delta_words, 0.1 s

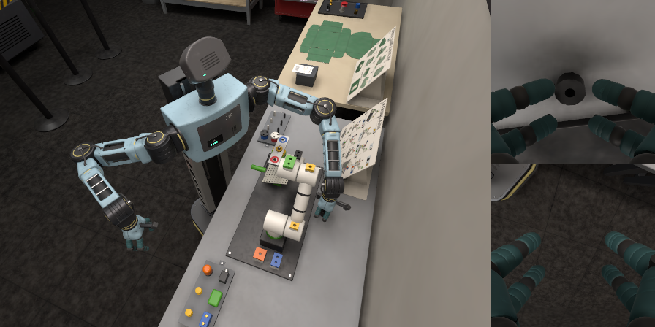R -435 959 393, 1 100 0, -2 0 -100, 58, tips 18 -37 131, 19 37 131, -19 37 131, -19 -37 131. L 283 1131 568, 0 100 0, -52 0 -85, 28, tips 19 22 109, 19 -22 109, -19 -22 109, -19 22 109. Base. Camera 1896, -5 80 60, 100 6 0

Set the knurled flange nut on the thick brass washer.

R right 0 tipaway 0 open 1t500499500i500500500m500501500r500499500 L right 1 down 12 away 2 close 1t500500500i500501499m500500500r500500500 B500500500
